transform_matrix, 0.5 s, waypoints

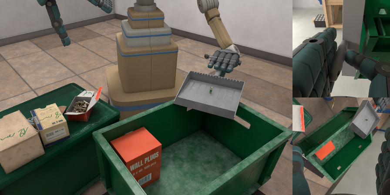R 528 -322 731, 2 61 -79, 8 79 61, 156, tips 0 -96 181, 43 93 184, 14 93 184, -14 93 184, -43 93 184. L 469 253 464, 76 -65 5, 4 -3 -100, 13, tips 0 19 175, 43 -20 196, 14 -20 196, -14 -20 196, -43 -20 196. Camera 1310 -290 931, -81 19 -55, 22 98 0
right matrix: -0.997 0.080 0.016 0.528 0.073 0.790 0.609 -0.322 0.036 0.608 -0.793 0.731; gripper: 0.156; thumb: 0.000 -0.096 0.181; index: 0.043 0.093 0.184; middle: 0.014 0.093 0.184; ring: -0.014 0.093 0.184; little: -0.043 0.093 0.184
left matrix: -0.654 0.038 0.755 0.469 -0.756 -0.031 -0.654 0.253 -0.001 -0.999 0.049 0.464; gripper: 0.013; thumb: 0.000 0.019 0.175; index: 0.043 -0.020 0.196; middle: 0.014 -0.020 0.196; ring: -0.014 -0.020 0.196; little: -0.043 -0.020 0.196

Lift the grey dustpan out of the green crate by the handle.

left matrix: -0.655 0.051 0.754 0.469 -0.756 -0.040 -0.653 0.253 -0.003 -0.998 0.065 0.474; gripper: 0.000; thumb: 0.000 0.003 0.166; index: 0.043 -0.014 0.195; middle: 0.016 -0.013 0.195; ring: -0.016 -0.013 0.195; little: -0.043 -0.014 0.195
